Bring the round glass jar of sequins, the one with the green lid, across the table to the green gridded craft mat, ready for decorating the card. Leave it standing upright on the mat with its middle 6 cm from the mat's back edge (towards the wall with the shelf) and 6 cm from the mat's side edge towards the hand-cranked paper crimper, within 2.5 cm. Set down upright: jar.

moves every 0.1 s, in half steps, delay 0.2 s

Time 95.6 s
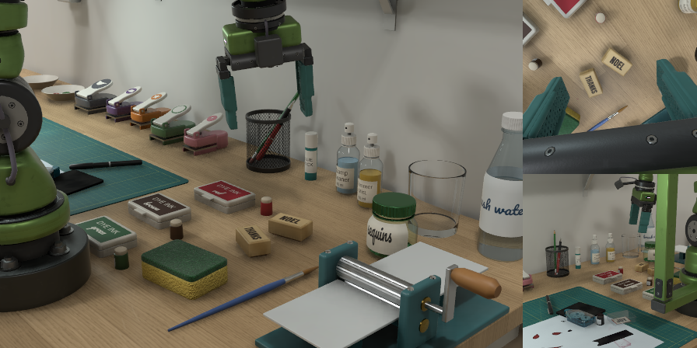C519 R502563483509599514597488520094e431473449

hold
R503500498502502499500
R507500496502506499500
R515500490506512498500
R527502483509518496500
R536504474513524494500
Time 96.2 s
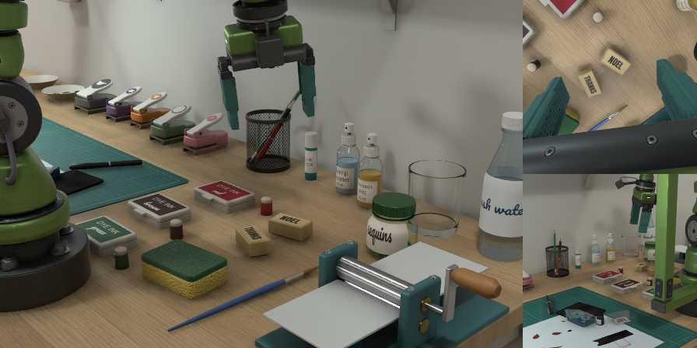C519 R503563482510598515598488517094e431473449

R541506471517528494500
R543508470517530494500
R544510472518530495500
R544512472518530495500
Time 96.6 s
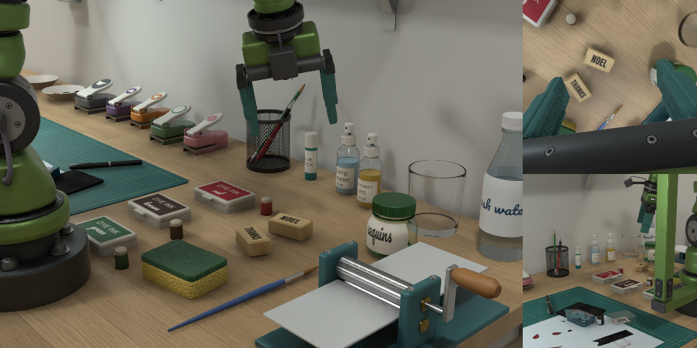C519 R512564476519595524598482493094e434473449

R543512470520530494500
R541514471521530496500
R541516471522528497500
R541518471523528499500
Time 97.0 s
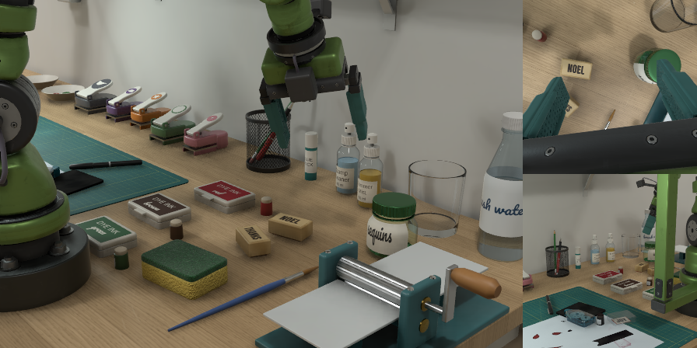C519 R521566470527591532594482471094e438474448

R540518474523528499500
R539520475522526500500
R536522474522526500500
R531522478522522500500
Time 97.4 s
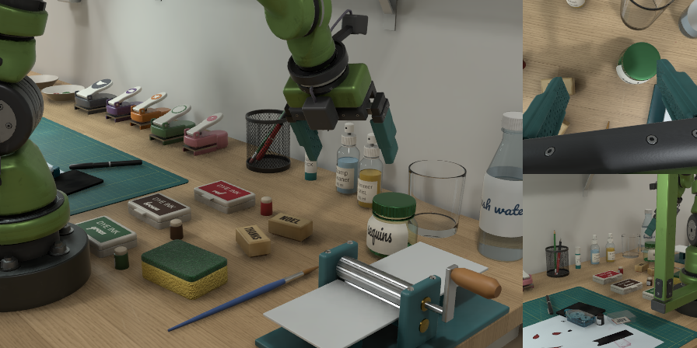C519 R530570464535584541585489449094e446476447

R527518483519518500500
R518514488512514500500
R512510492507508500500
hold
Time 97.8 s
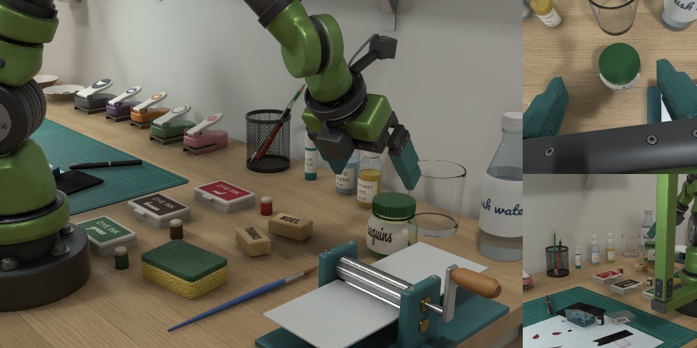C519 R537575459542577547576499434094e456479445

hold
R500502500
R504510502
R508522509
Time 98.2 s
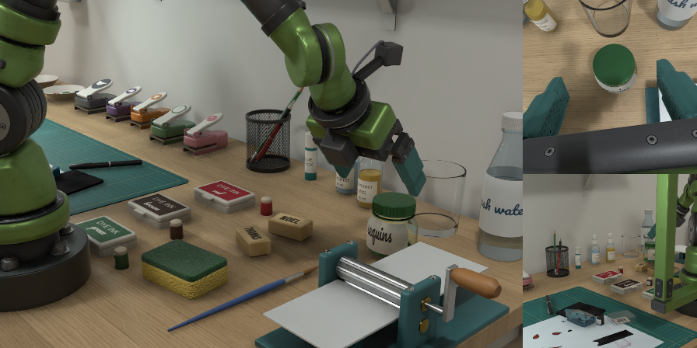C519 R537576459543577548575500434094e457480444

R515540516
R523556521
R524560522
R521554522
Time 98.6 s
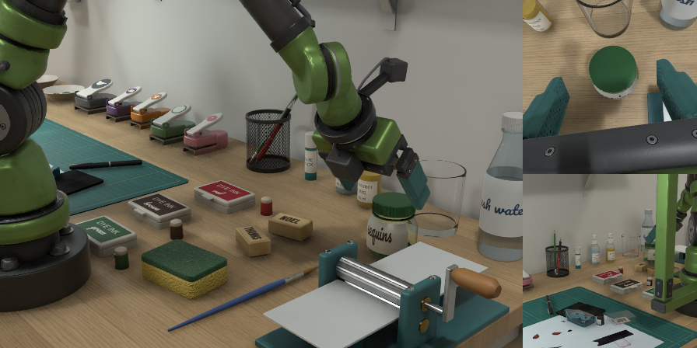C519 R540583461543577548575500434094e461482444

R516544518
R513534513500502500460
R508522509502502499460
R504512507500500500460
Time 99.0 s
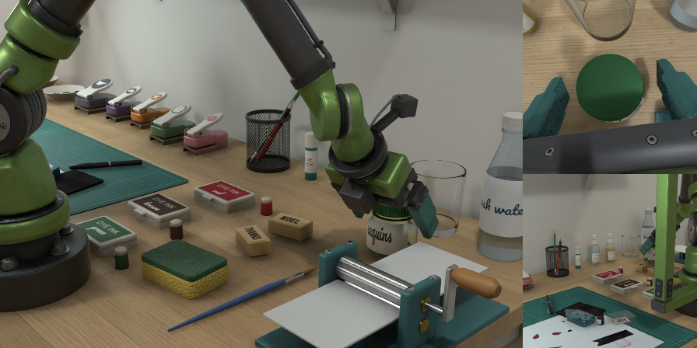C519 R545594465543577548575500434094e471488445

R504506502
R501502502500500500500
R500500500500500500460
R500500500500500500460
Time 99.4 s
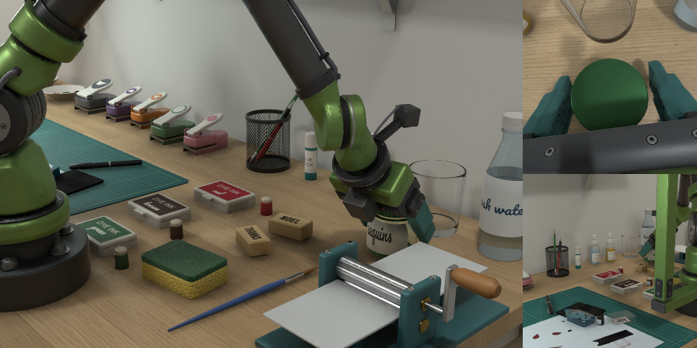C519 R546596467543577548574500433065e474491445

R500500500500500500490
R500500500500500500490
R499500498500500500490
hold
R500500500
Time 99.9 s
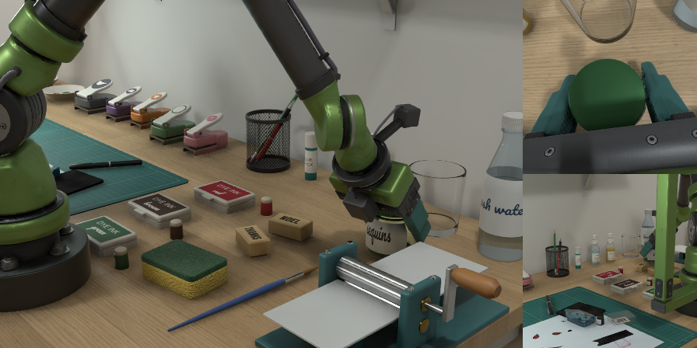C519 R546596467543577548574500433065e474491445

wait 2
R500484500
R500466500
R500442500
R500424500
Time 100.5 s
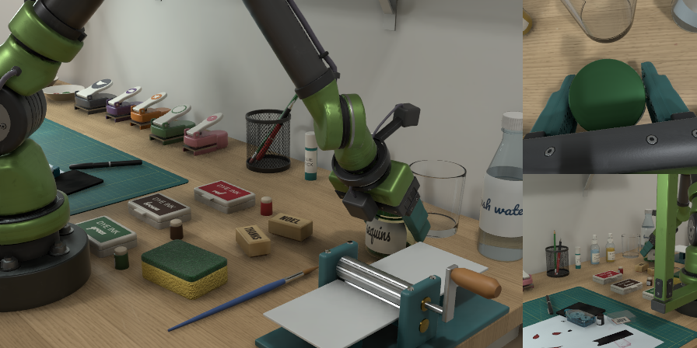C519 R546595467543577548574500433065e473490445

R500434500
R500458500
R501480502
hold
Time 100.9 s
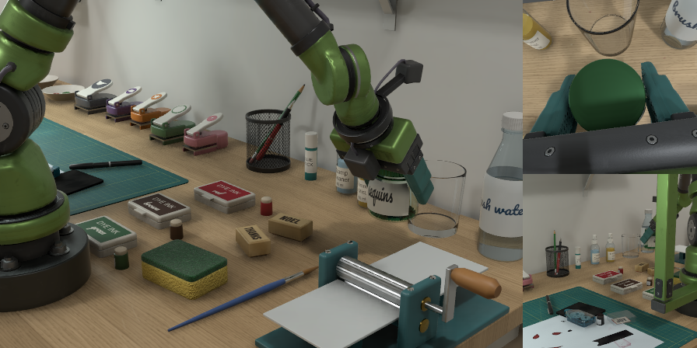C519 R545582466543577547574500433065e465484447

R500498500
hold
hold
R494500509500498500500
R483500521500494500500
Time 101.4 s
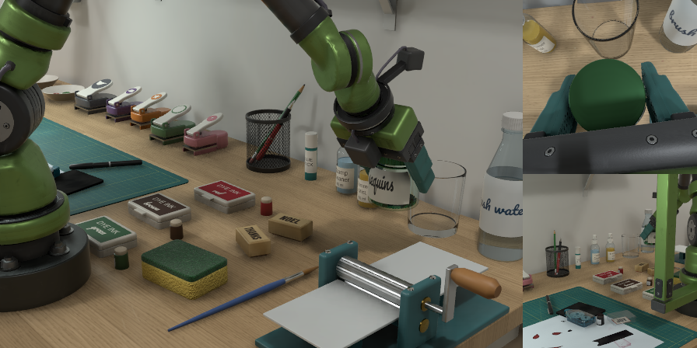C519 R546579467543577548574500433065e463483447

R467500541500488500500
R453500559498484501500
R438500574498480501500
R430498579498476501500
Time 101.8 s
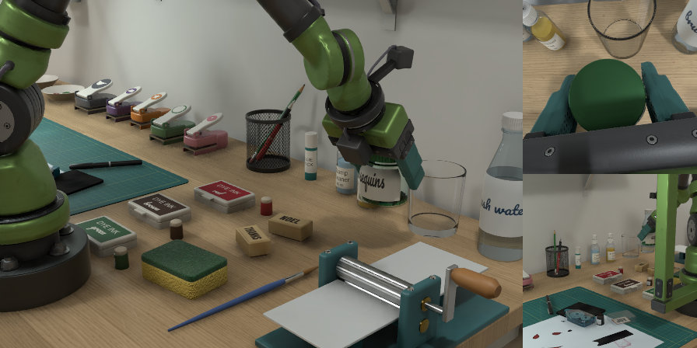C519 R542579472541577550578500437065e461482448

R424498581499474503500
R420500578499472503500
R418500575500472500500
R416498573500472500500
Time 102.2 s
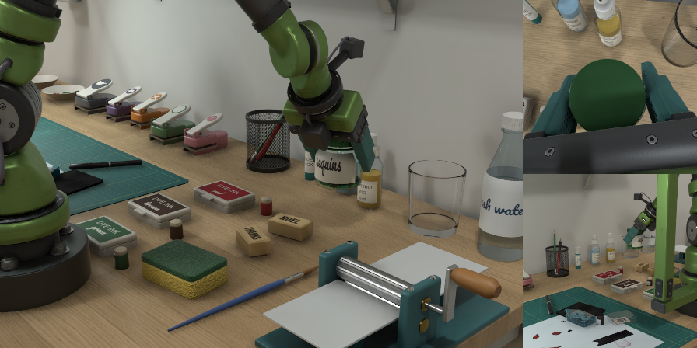C519 R527579488531578555587500451065e454479451

R414498570498472501500
R410500568498470501500
R408500564501468502500
R408500560501468502500
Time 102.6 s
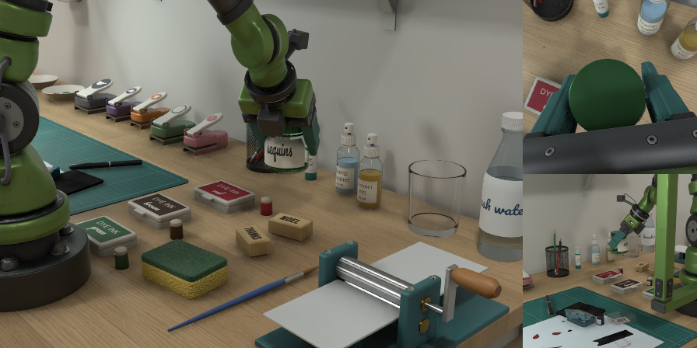C519 R508579505518578559596500471065e447476454

R407502558500468500500
R404504558500468500500
R403506556503466501500
R403508553503466501500
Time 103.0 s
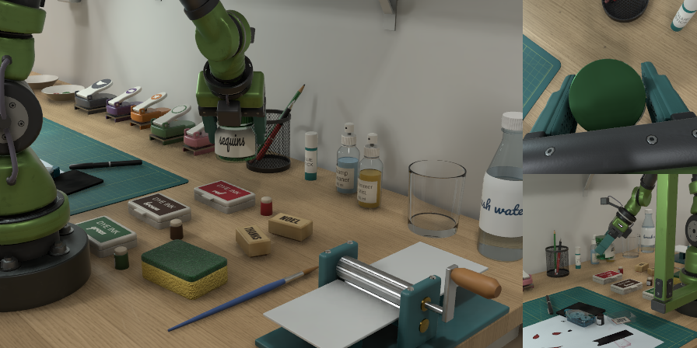C519 R484579520501578562600500498065e441475456

R403512549501466502500
R406514547501468502500
R415520541503472501500e519508521
R426528534503476501500
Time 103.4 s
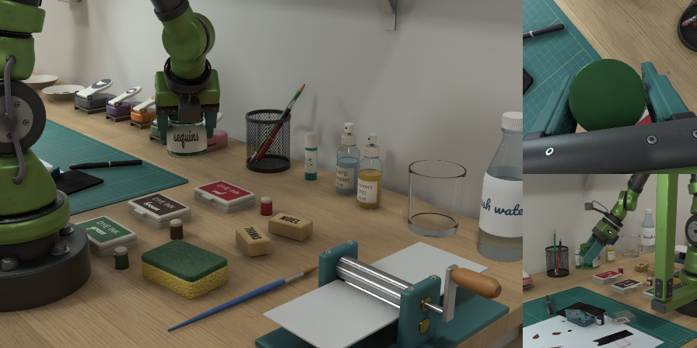C519 R463582532485578561597500524065e441476460

R446536523503482501500
R462542515501488502500
R481542508500494500500
R494536502
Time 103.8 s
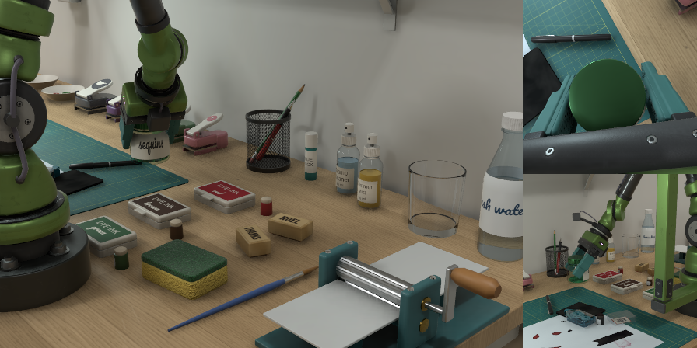C519 R449587538476577559592500538065e447478465

R500524500
R502514499500500500500
R500506500
R500502500
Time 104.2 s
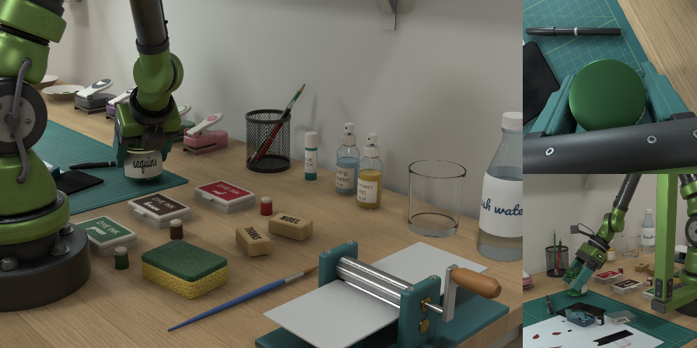C519 R446596539474577559591500541065e454483471

hold
hold
R500500500
hold
hold
hold
R500500500500500500529
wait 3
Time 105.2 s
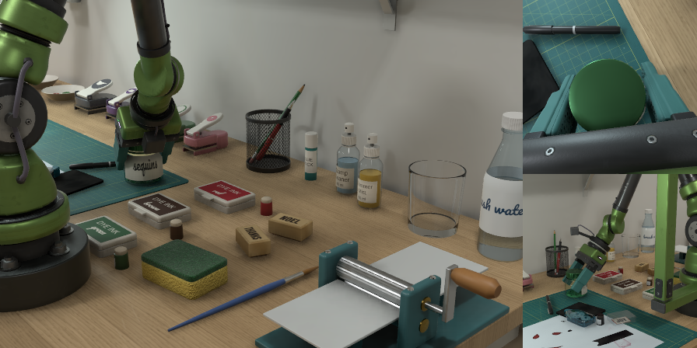C519 R446596539474577559591500541066e454483471

hold
hold
R502496499
R502490496
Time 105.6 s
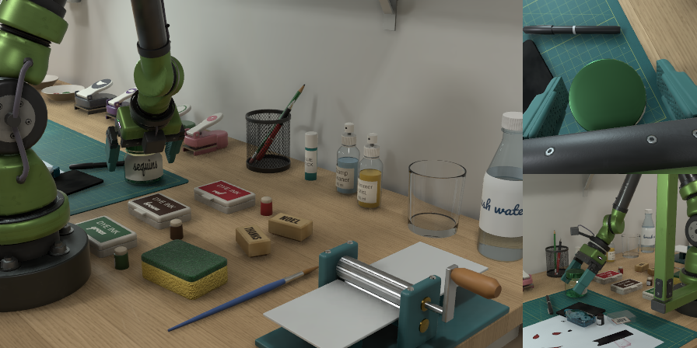C519 R446596539474577559591500541094e454483471

R503478491
R506460484497500499500
R510442479
R511426474496500498500
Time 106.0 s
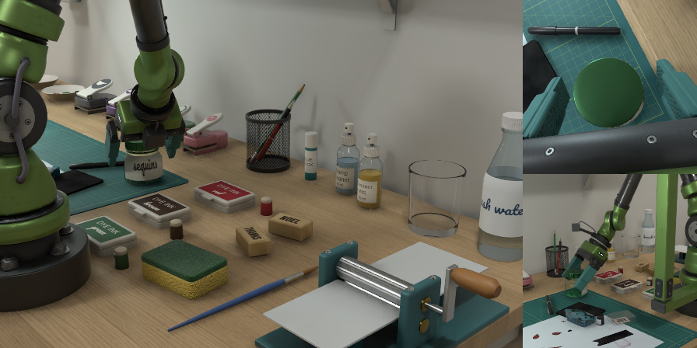C519 R447592538474577558591500541094e452481468

R511420474494500499500
R509424477494500499500
R509438480
R506458487
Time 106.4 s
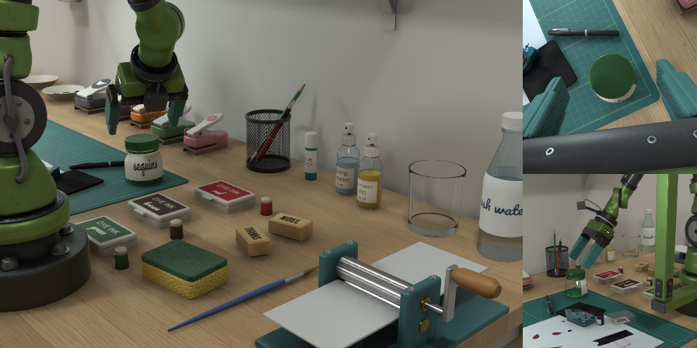C519 R450576532475579556591500541094e436474457

R504476495
hold
R500498500499500498500
hold
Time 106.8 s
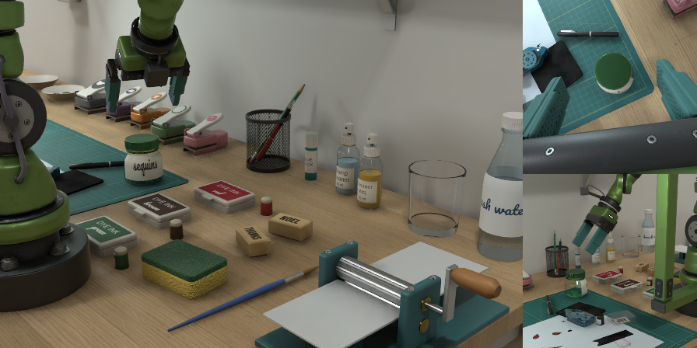C519 R451568530475580555591500541094e427472451

hold
hold
hold
hold
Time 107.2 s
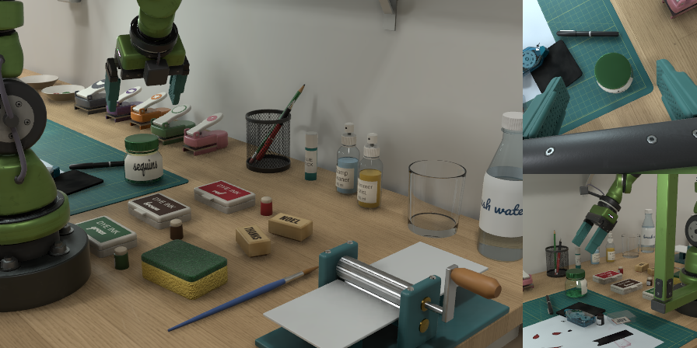C519 R451568530476580555591499541094e427472451

hold
hold
hold
hold
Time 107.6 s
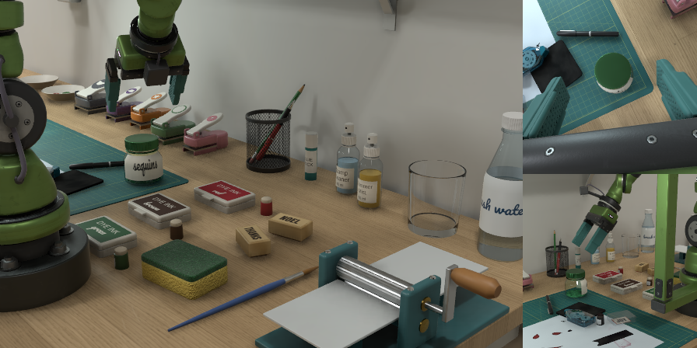C519 R451568530476580555591499541094e427472451

hold
hold
hold
hold
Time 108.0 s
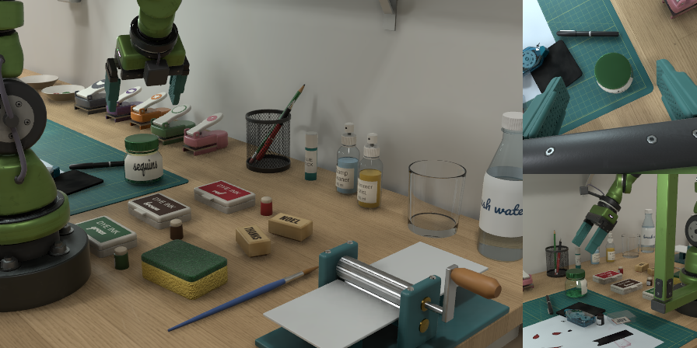C519 R451568530476580555591499541094e427472451

done
